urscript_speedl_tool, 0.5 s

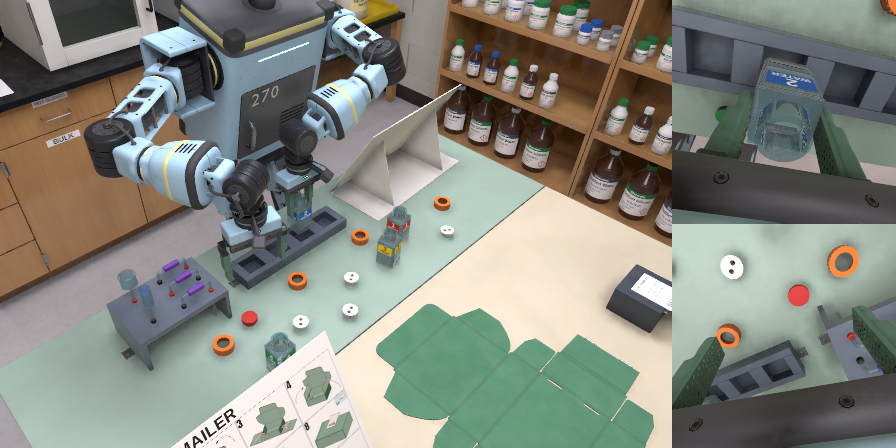R -154 830 833, 1 100 0, -86 1 -51, 110. L -80 918 1135, -1 100 0, -72 -1 -69, 49. Base. Camera 1044, 1 65 76, 100 -2 0

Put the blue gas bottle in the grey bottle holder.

speedl(in_tool([0.000, 0.000, 0.000, 0.00, 0.00, 0.00]), a=5) # right
rq_move(0) # right
speedl(in_tool([0.006, -0.006, 0.066, 0.00, 0.02, -0.01]), a=5) # left
rq_move(164) # left
set_base([0.000, 0.000, 0.000])
